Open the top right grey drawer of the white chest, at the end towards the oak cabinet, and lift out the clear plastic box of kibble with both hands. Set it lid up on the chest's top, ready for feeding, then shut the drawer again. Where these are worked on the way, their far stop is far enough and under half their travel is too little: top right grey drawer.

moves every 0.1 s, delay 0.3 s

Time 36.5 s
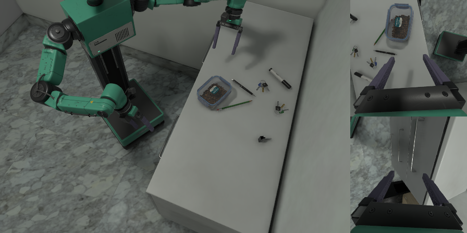C563 R466747360541590483583456466080e372708381 L553711440488590459413511549080e519697513

hold
hold
hold
hold
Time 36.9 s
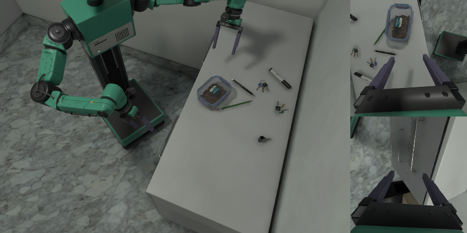C563 R466747360541590483583456466080e372708381 L553712439488590459413511549080e519697513

done
